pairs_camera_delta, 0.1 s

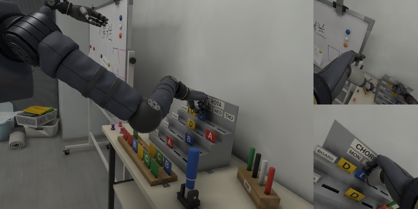R 194 36 1050, 34 84 42, 84 -47 27, 0, tips 15 39 124, 24 52 125, 6 53 125, -10 42 56, -22 42 51. L -280 -405 1157, 80 60 -11, -39 36 -85, 96, tips 15 12 123, 21 -106 124, 4 -106 125, -13 -107 122, -28 -104 102. Base. Camera 468, 7 -96 -26

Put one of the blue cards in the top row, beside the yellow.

R: position x=+0 y=+3 z=+1 thumb thumb_x=+1 thumb_y=+10 thumb_z=-4 index index_x=-1 index_y=-4 index_z=-2 middle middle_x=+0 middle_y=-5 middle_z=-2 ring ring_x=+0 ring_y=+0 ring_z=+0 little little_x=+0 little_y=+0 little_z=+0 | L: position x=+0 y=+0 z=+0 | base forward=+0 left=+0 turn_left=+0.0
